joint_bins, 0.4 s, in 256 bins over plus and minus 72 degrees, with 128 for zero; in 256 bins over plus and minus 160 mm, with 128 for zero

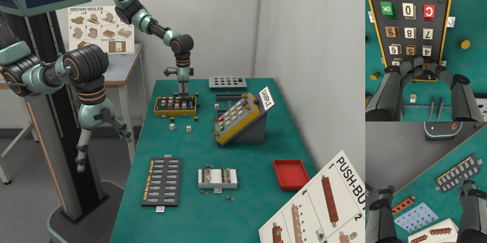R joints 14 -7 100 -7 -114 -91, 476 -204 202, 0 0 -100, 0 100 0, 126, tips 0 -75 146, 12 74 147, -12 74 147. L joints -24 30 103 28 -77 -49, 286 378 42, 0 0 -100, -57 82 0, 11, tips 0 15 145, 12 -13 146, -12 -13 146. Torso joints 889. Base. Camera 1030 -571 679, -53 66 -54, 79 61 -4

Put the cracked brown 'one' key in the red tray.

128 128 128 128 128 128 255 128 128 128 128 128 128 128 128 128 126 131 132 130 126 131 0 128 128 128 128 128 128 128 128 128 128 128 128 128
